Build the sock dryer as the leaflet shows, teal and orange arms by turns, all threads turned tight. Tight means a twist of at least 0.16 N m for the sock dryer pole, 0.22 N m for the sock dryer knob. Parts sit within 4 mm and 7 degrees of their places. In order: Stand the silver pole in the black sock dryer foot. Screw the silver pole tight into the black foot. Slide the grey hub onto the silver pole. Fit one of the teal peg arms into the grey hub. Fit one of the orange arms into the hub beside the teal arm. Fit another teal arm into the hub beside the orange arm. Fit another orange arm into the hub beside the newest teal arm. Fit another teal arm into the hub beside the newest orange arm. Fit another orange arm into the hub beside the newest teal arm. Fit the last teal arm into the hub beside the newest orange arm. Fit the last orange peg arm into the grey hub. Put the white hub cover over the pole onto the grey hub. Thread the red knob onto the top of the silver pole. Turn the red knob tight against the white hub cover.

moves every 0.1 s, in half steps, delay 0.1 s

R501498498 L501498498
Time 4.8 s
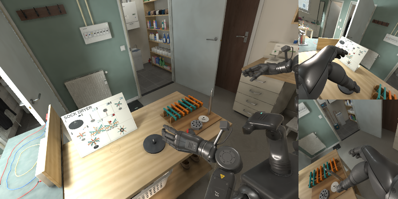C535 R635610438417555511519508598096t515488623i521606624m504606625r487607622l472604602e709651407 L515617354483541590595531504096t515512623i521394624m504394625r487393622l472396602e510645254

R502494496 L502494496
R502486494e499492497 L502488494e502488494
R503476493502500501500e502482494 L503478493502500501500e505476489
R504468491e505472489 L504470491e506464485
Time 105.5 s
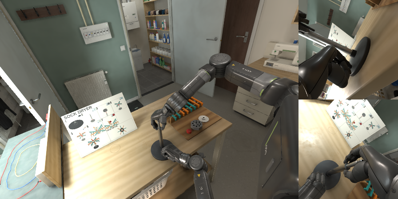C535 R495643383501600499421501561011t511534623i525560624m506559623r490540563l479539557e578577415 L497687368435574518537551423000t521456580i517449625m506457575r490460566l478462560e530667261

R496496500502536501500t512538480m500482491l500500498
Rt514533484i495484494m502485493r500500497l500500498
Rt514528488i495486495m504493497r500500497l500500498
Rt513522491i494488495m503497498l500501498
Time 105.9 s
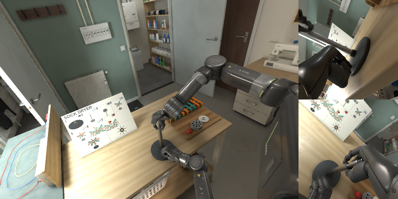C535 R495643383500600500439500579006t510536622i527561625m504554622r490540560l479539554e571577410 L497687368435574518537551423000t521456580i517449625m506457575r490460566l478462560e530667261

Rt510516495i495489496m501500500r500501497l500501498
Rt509510497i496491497m501503501l500501498
Rt505506499i500495499m500501501r500500499l500500499
R493494497t500501500i501500500m500499500r500499501l500499501
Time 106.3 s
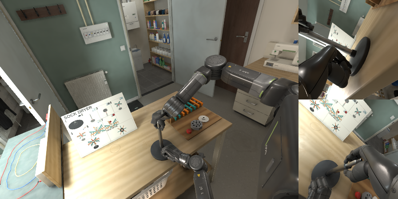C535 R495643383500600500439500579010t512534623i524563625m506556623r490541557l479541552e571577410 L497687368435574518537551423000t521456580i517449625m506457575r490460566l478462560e530667261

R493482497t500501499i501501500m499499499
R493462497t500500499i501501500m500500499
R494436498t501500499i501502500m500501499r500500501
R496414498t501499500i501503500m500502500
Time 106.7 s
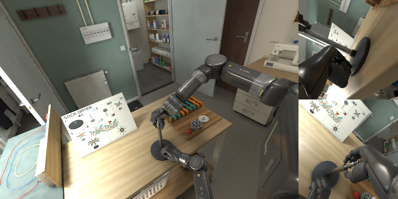C535 R494638383500600500439500579012t511533623i525564626m505556623r491540558l478539553e571575410 L497687368435574518537551423000t521456580i517449625m506457575r490460566l478462560e530667261

R508410506501498498500t501492501i500508500m500510502r500500503l501500502e522450500
R528414516503492497500t502486501i499512500m500517502r500500503l501499503
R552440531507486494500t503482501i498516500m501521502r500499503l500500505
R576474545510478491500t502481501i499517500m501521501r500500502
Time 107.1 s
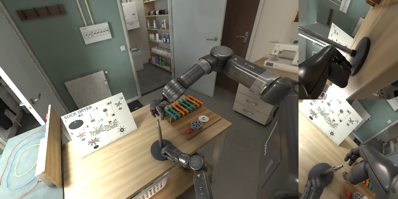C535 R497621385501600502436499577033t513523624i525574626m505569624r491540561l479539555e576566411 L497687368436574519537551423000t521456580i517449625m506457575r490460566l478462560e530667261

R589508553513476490500t501481501i499517500m501520501r500500502
R589528553512474492500t501481500i499517500m500519500l500500502e599512538
R584544548512476492500t501481499i499516499m500519500r500500502 Li501505498
R578554546510478491500t501485498i500512499m500515500
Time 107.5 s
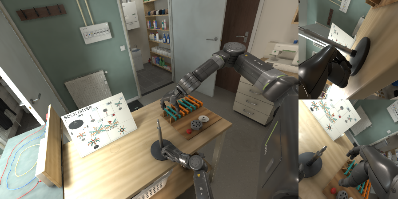C535 R515623396505599511424497565080t515500625i524596626m506594626r491539564l478539559e594566418 L497687368435574518537551423000t521456580i517449625m506457575r490460566l478462560e530667261

R573566542510478491500i500507499r499500502
R569572542510480491500r499501501
R566576539509480493500r500501501
R566578539509480493500 Li501505498
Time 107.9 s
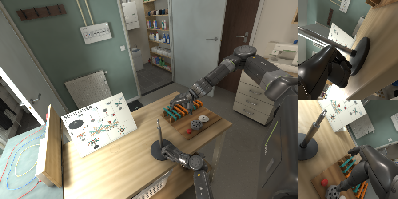C535 R530637405508598519415497553096t515488623i524605624m506606626r490540565l478539559e612574423 L497687368435574518537551423000t521456580i517449625m506457575r490460566l478462560e530667261

R566578539509480493500e583538498 Li501505498
R564576538509482493500e578532494 Li501505498
R564578538509482493500e580536490 Li501505498
R564578538509482493500e575534486 Li501505498
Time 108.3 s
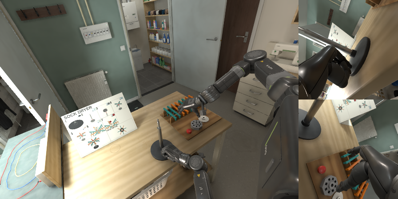C535 R544652413510596527409498540096t516488623i524606624m506606626r490540566l478539559e628582424 L497687368435574518537551423000t521456580i517449625m506457575r490460566l478462560e530667261

R561580536509482495500 Li501505498
R556582532509484495500 Li501505498
R540580523506488496500 Li501505498
R522574514 Li501505498
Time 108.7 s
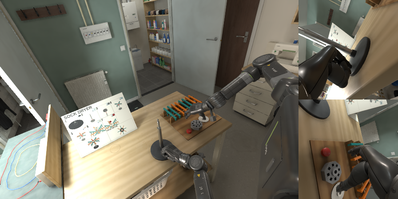C535 R556669421510594533404499529096t516488623i524606624m506606626r490540566l478539559e641589421 L497687368435574518537551423000t521456580i517449625m506457575r490460566l478462560e530667261

R508554506501496498500
R501526503
Li501505498
hold
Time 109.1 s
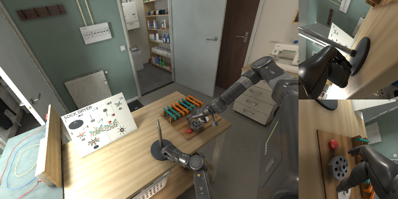C535 R558678422510593534404500526096t516488623i524606624m506606626r490540566l478539559e641592421 L497687368435574518537551423000t521456580i517449625m506457575r490460566l478462560e530667261

hold
Li501506498
hold
hold
R496498498
hold
hold
hold
hold
hold
hold
Li501506497
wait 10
R498524499502502501500t499509501i500492501m500497499
R498546499t499514501i500487501m500491499
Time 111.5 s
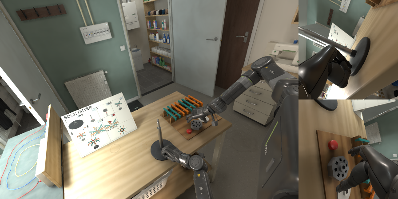C535 R558678422510593534404500527096t516488623i524606624m506606626r490540566l478539559e641592421 L497687368435574518537551423000t521456580i517449625m506457575r490460566l478462560e530667261

R498546499t500516501i500485501m500489500 Li501507497
R498526499t500506500i500494500m500487500
Rt500505500i500495500m500494500
Rt500502500i500501500m500495500
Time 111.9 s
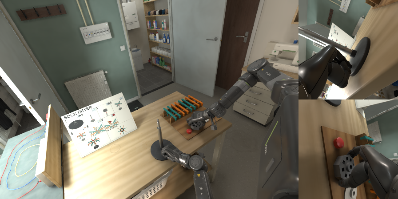C535 R558685422509593535404499527075t515503624i524592625m506595625r490540566l478539559e638595421 L497687368435574518537551423000t521456580i517449625m506457575r490460566l478462560e530667261

Rt500510500i500497500
Rt501524499i499490500m500490499r500500498l501500498
Rt502535496i499483500m500485498r500500497 Li501506497
R498494499t502532496l501501497
R496478498t502527497i499485500m500486499r500500497
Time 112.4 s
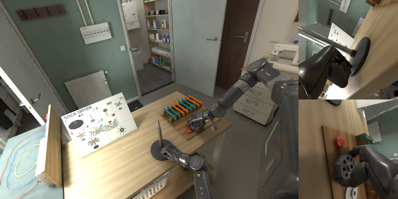C535 R558686422509593535404499527070t515506624i524591625m506591625r491540564l479539558e638595421 L497687368435574518537551423000t521456580i517449625m506457575r490460566l478462560e530667261

R496456500t501522498i499488500m500489499r500500497l501500498
R491432496500496500500t501518499i499490500m499491499l500500498
R484414491500492500500t501513500i500493501m499493500r499500497l500500498
R467404480500484500500t500510500i500494500m500495500l500500498
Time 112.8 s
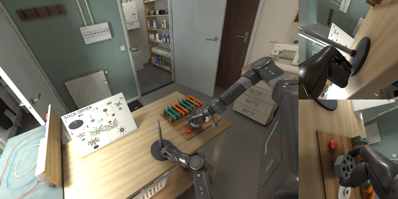C535 R557676422509593535403499526071t515505624i524591625m506591625r491540561l479540555e641593421 L497687368435574518537551423000t521456580i517449625m506457575r490460566l478462560e530667261

R452402469500476500500t500508500i500495500m500496500r500501497l500501498
R440408462501468498500t500511500i500494500m500495500r500501498l500501498
R435414459501466498500t501517500i499492501m500492500
R433414459500464500500r500501499l500501498e464464509
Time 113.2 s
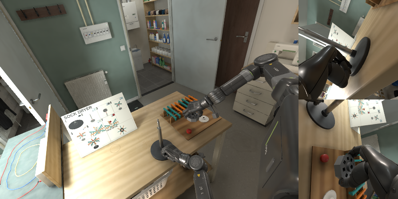C535 R548657416503593536400500508072t515504624i524591625m506591625r490541558l479541553e642588420 L497687368435574518537551423000t521456580i517449625m506457575r490460566l478462560e530667261

R433414459498464499500i499491501r500501499e461458510
R434414461498464499500t501520499i499489500m500490499e454456507
R434414461500466500500t501527497i499485500m500487498r499501499e452456506
R433416459500466500500t501529497m499486498r499501499e453452504
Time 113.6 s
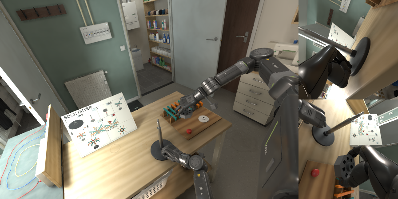C535 R534640407494593536401500483071t515505625i524591626m507591625r490542557l478542551e634580422 L497687368435574518537551423000t521456580i517449625m506457575r490460566l478462560e530667261

R434416457500464500500
R431420458500462500500t501526497i499486500m500488499
R427424456500462500500t501524498i500487500m500489499
R425440455498462499500t501522498i500488500
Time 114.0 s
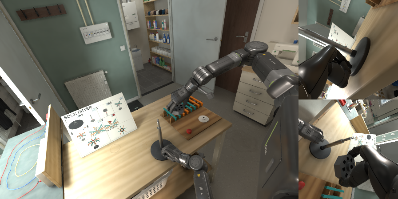C535 R521624399485593533409500459070t515505624i523591625m506591625r490543556l478542551e622571422 L497687368435574518537551423000t521456580i517449625m506457575r490460566l478462560e530667261

R424452453498460499500t500520498i500490500m500491499
R426470454500460500500t500518499i499491500
R426484454499460502500t500517499i499492500m500493499
R431496458499462502500t501514500i499493500m500494500e426506490 Li501505498
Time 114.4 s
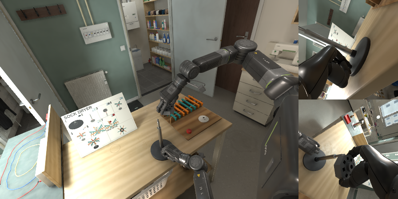C535 R506615389477593528423500436071t515505624i524591625m507591625r490543556l478542551e608566421 L497687368435574518537551423000t521456580i517449625m506457575r490460566l478462560e530667261

R438504463500466500500t501512500i500494500m500495500e433510489
R455520472500476500500t501511500i500495500m500495500e451514492 Li501505498
R473534482500486500500i500494501 Li501505498
R487524495t500513500m499494500 Li501505498
